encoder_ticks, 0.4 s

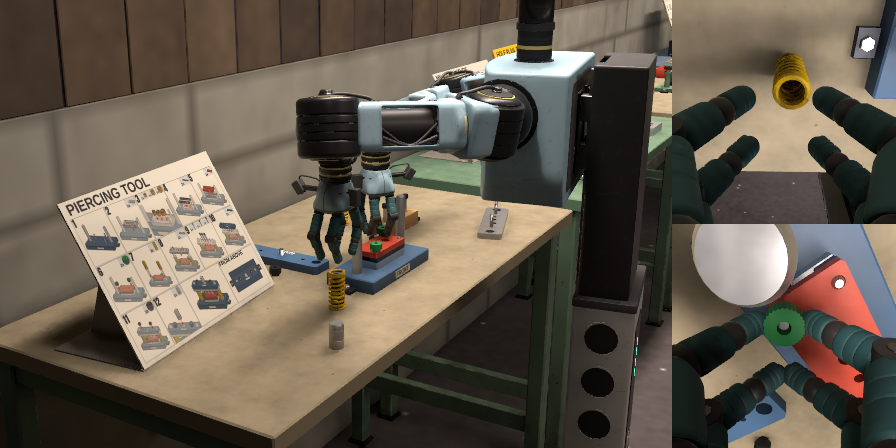R joints 74 40 -90 117 -105 87 121, 385 -100 82, 0 0 -100, -73 69 0, 19, tips 18 -17 131, 19 18 131, -19 6 127, -19 -6 127. L joints 99 52 -109 127 -92 77 -25, 366 158 119, -1 0 -100, -16 -99 0, 33, tips 19 25 131, 19 -25 131, -19 -25 131, -19 25 131. Torso joints 740. Base. Camera -237 1608 665, 37 -88 -30, -92 -38 -1
2895,2504,1028,3382,852,3036,3426,19,18,-17,131,19,18,131,-19,6,127,-19,-6,127,3174,2641,810,3496,997,2929,1767,33,19,25,131,19,-25,131,-19,-25,131,-19,25,131,740,0,0,2048

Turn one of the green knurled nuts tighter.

2877,2520,1051,3376,849,3045,3771,4,18,-11,129,19,9,128,-19,9,128,-19,-9,128,3174,2640,810,3495,997,2929,1767,34,18,25,131,19,-25,131,-19,-24,131,-19,25,131,740,0,0,2048
